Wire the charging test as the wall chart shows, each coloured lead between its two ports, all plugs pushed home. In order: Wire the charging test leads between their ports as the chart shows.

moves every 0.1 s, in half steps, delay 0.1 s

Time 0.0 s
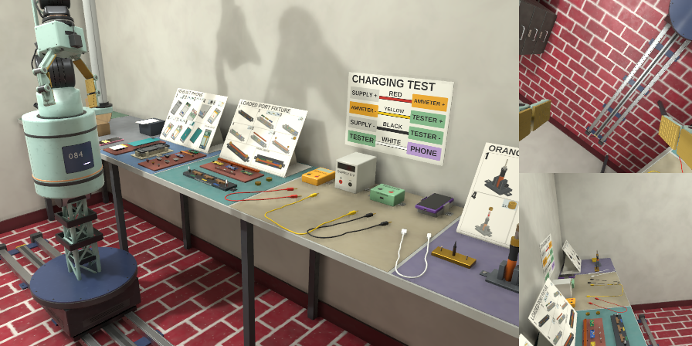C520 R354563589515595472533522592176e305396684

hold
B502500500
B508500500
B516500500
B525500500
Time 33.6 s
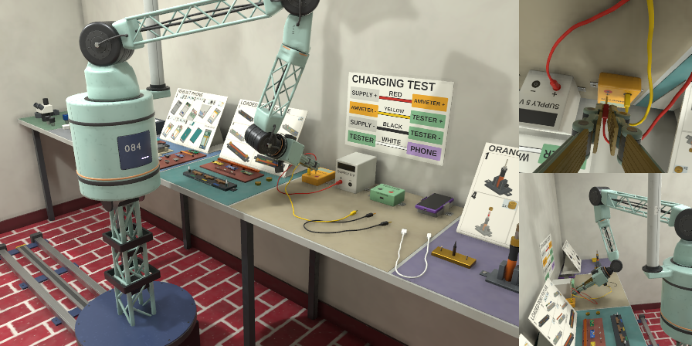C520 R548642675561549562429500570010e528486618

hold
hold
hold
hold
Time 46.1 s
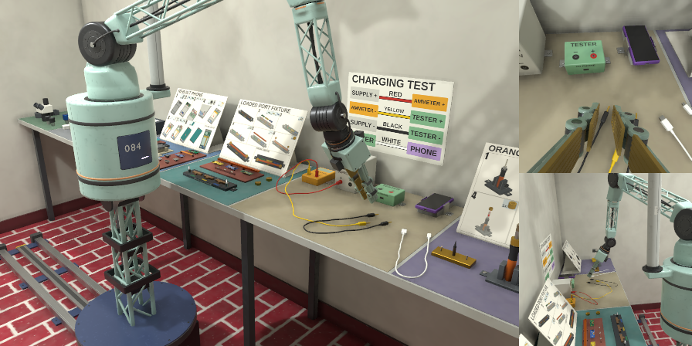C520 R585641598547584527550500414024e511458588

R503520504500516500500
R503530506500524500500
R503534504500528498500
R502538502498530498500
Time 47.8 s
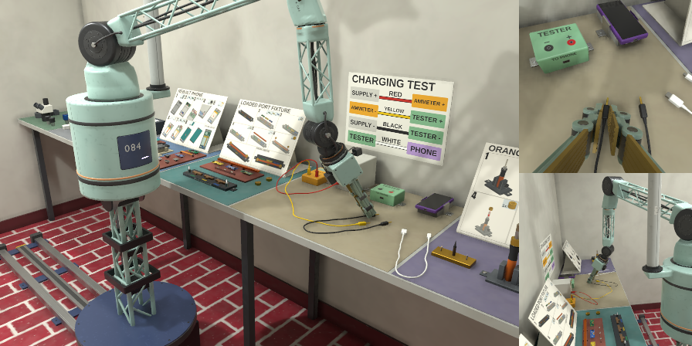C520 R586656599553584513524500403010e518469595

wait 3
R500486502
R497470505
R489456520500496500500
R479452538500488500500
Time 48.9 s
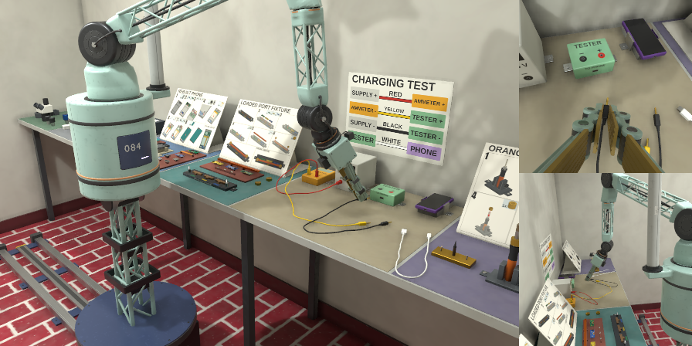C520 R578645615549585521541498409010e516457604

R453504606505458503500
R465510604505460503500
R485516591504466501500
R507518572504474499500
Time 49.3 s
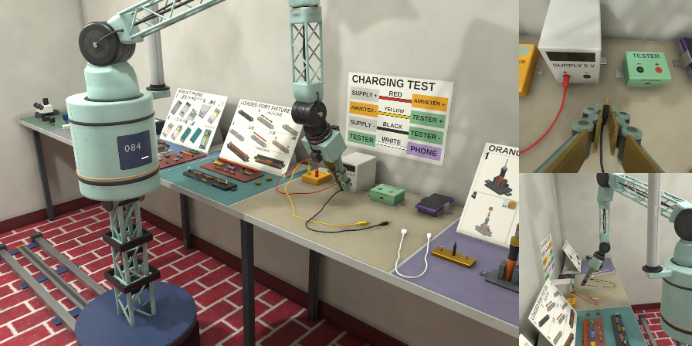C520 R569646637541585533564499423010e518458613

R517518548
R516514528504494499500
R510508513
R505502503502500498500
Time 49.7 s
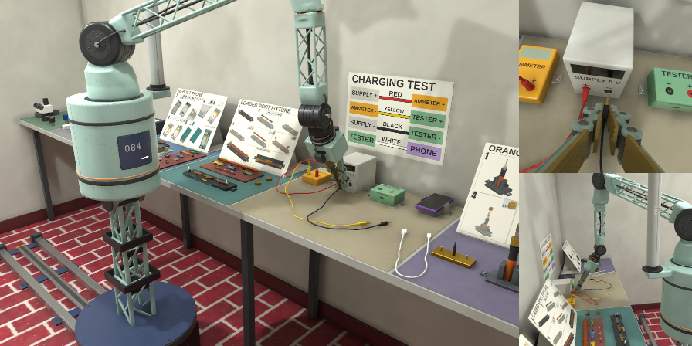C520 R572649646537585538571500430010e520461616

hold
hold
hold
R503500504
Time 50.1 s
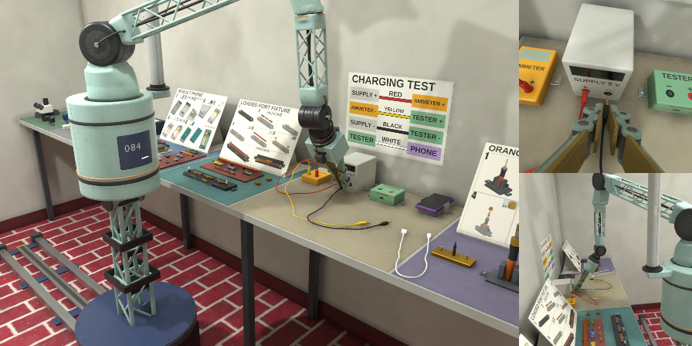C520 R572649646538584539571500429010e520462616

R507500505
R507500507
R507500507
R507500507
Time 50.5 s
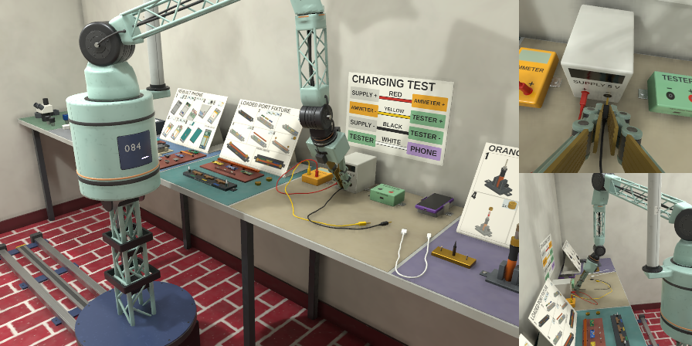C520 R574649647538584539571500430010e520462618

R507500507
R507500507
R509498507
R511498508
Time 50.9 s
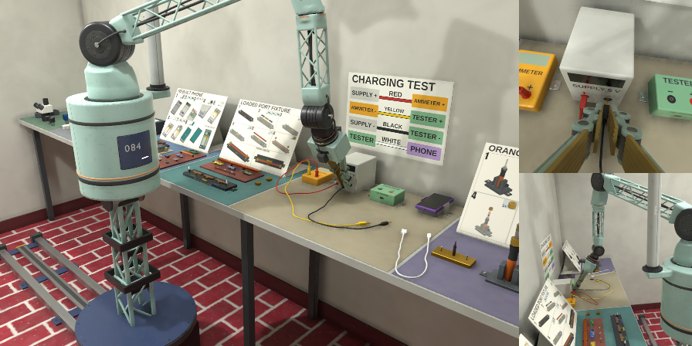C520 R575649648538584538571500429010e520462619

R511500508
R509500509
R510500511
R512500512
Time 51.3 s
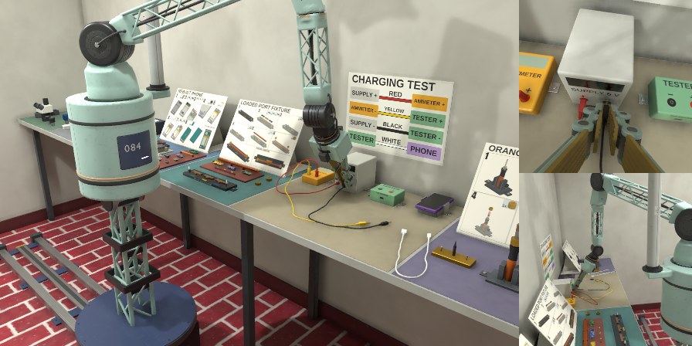C520 R576649649537584538571500429010e521462620

R514500512
hold
R507500507
hold
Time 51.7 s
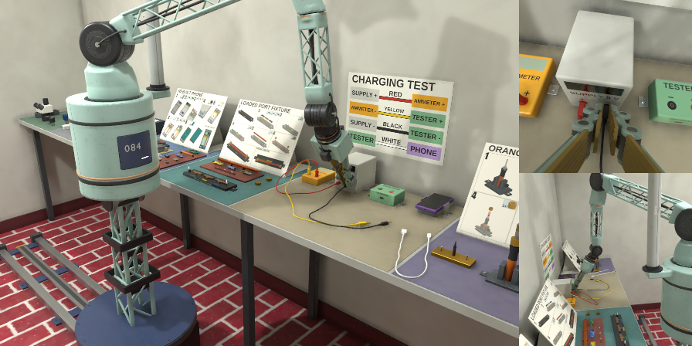C520 R577649650537585538571500429010e521462621

hold
R505500503
R500500502502500498510
R500500502502500498509
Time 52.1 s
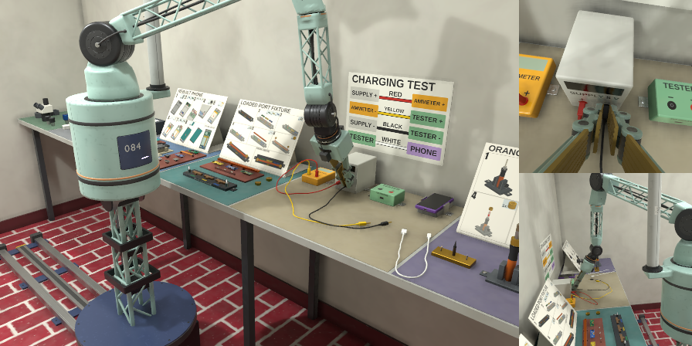C520 R577649650538585538571500429010e521462621

R500500502
hold
R500498500
R495488495
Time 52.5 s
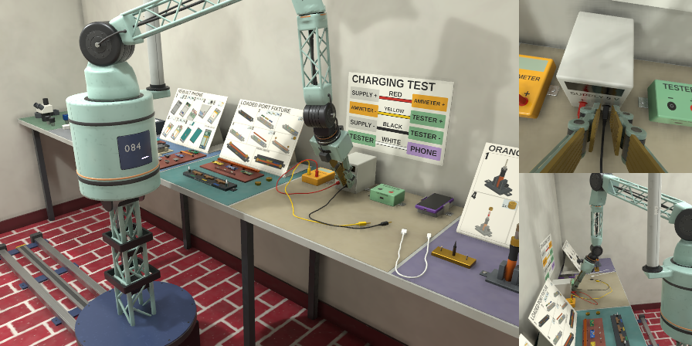C520 R577649650538584538571500429019e521462621

R490476485
R483462468500504500500
R480454450500508500500
R480458422500516502500
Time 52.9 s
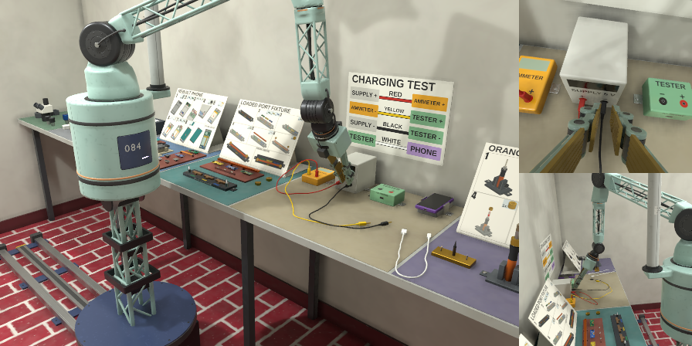C520 R574642644540584537569499427019e517455616

R489466399500526502505
R495480385501532504500
R498490383500534502500
R502500380498534502500
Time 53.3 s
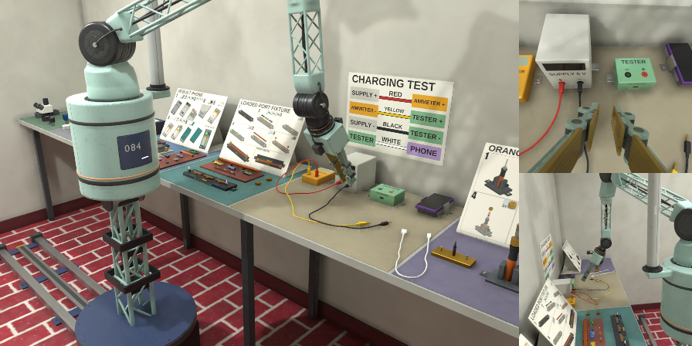C520 R572636621546584529552501414024e512449603

R504508380498534502500
R509514383498534500500
R508518390496532499500
R508516404496526499500
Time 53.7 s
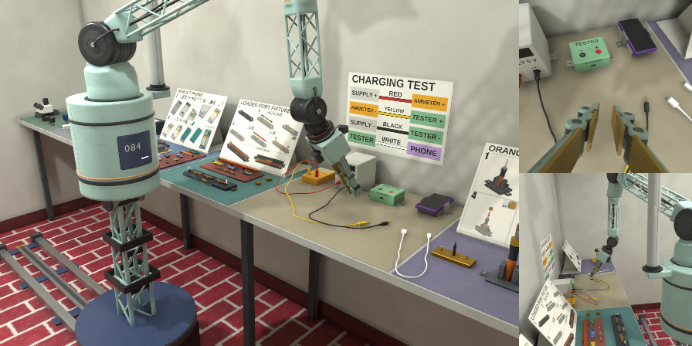C520 R573639597551584518531502405024e509452590

R508512422496520499500
R508510444496514499500
R505508465496508501500
R504504483
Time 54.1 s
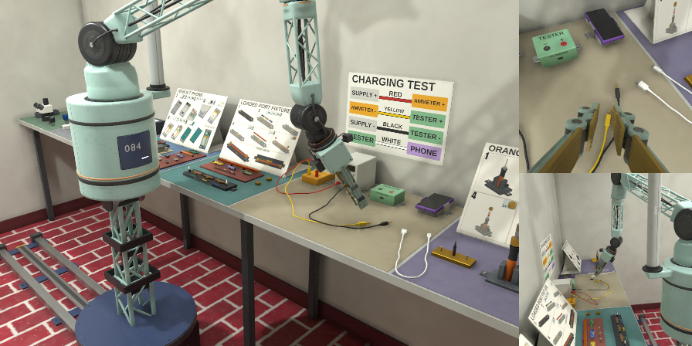C520 R575641584552584512521501402024e508454583

R501502494
R500502500498502498500
hold
hold
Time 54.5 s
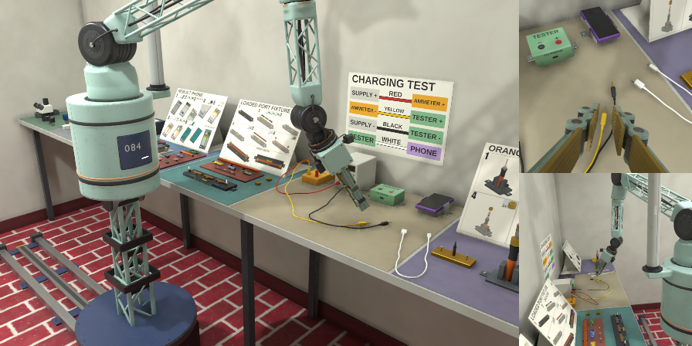C520 R575641583553584511520500402024e508454583

R500516500500502500494
R500532500
R502548500500502500500
R502552500500504500500
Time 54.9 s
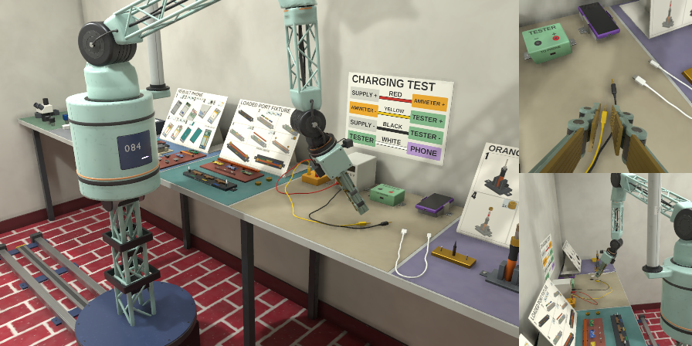C520 R575647583553584510519500402018e510460583

R498548500
R498538500
R498524500
R500512500
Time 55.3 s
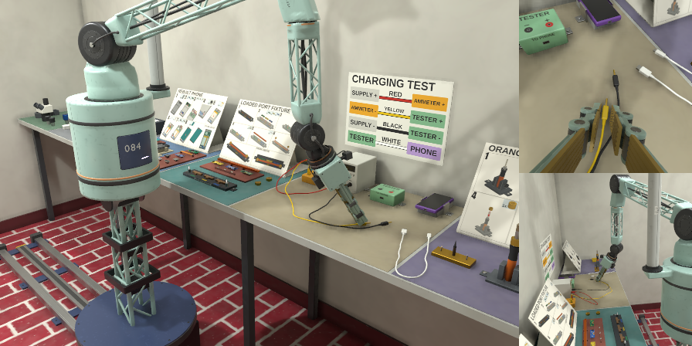C520 R575656583553584510518500402018e513468582

R500504500
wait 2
R500500500500500500482
R500500500
hold
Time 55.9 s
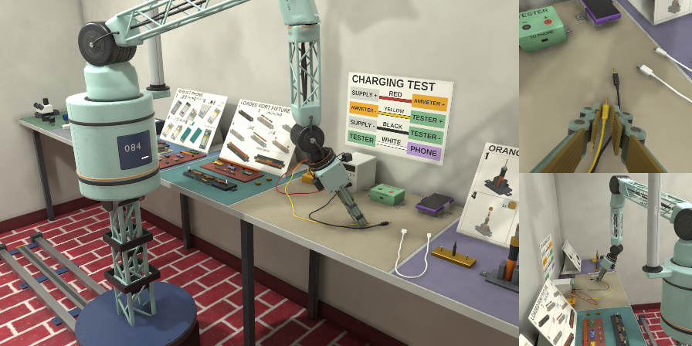C520 R575656583553584510517500402018e513468582

hold
hold
hold
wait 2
R500484500
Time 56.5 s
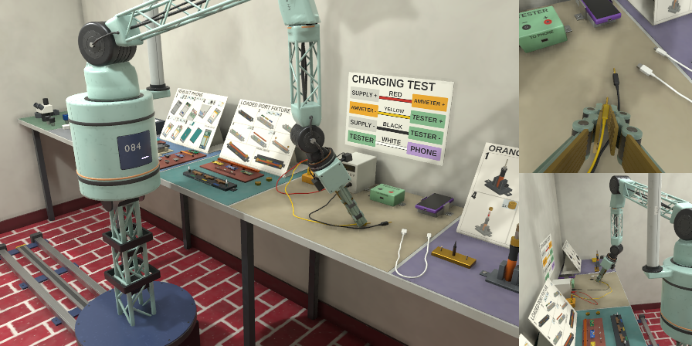C520 R575656583553584510517500402010e513468582

R500466502498496498500
R501448504489478496500
R505442505478458491500
R510440511467438485500
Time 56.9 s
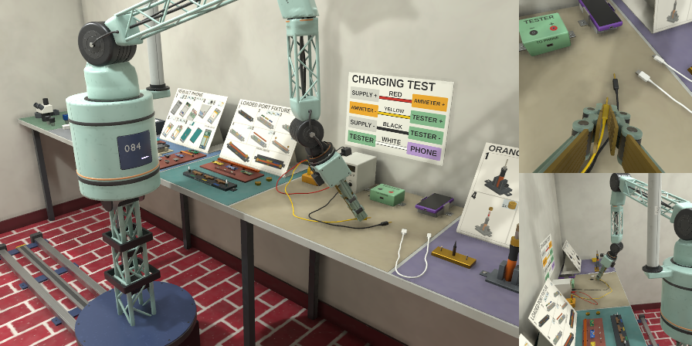C520 R575648584554583510528494404010e510460583

R517440518460424478500
R522450525458420476500
R527460530458420474500
R529472534457420472500
